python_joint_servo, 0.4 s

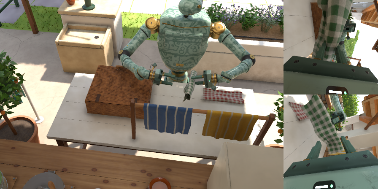R joints 60 39 -51 93 -67 63 12, 509 -53 275, 1 99 -16, 8 16 98, 65. L joints 67 50 -62 99 151 -63 31, 477 89 259, -3 -95 -30, -18 -29 94, 32. Torso joints 360. Base. Camera 1771 -70 1474, -67 -10 -73, -14 99 0
right.servo_j([1.041, 0.687, -0.891, 1.616, -1.162, 1.099, 0.209])
right.gripper.move(0.065)
left.servo_j([1.164, 0.875, -1.082, 1.735, 2.641, -1.097, 0.537])
left.gripper.move(0.032)
torso.move(0.360)
base.move(0.000, 0.000, 0.000)

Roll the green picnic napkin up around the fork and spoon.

right.servo_j([1.003, 0.587, -0.856, 1.531, -1.121, 1.093, 0.078])
left.servo_j([0.979, 0.789, -0.883, 1.680, 2.696, -1.113, 0.550])
left.gripper.move(0.027)
base.move(0.000, 0.000, -0.002)
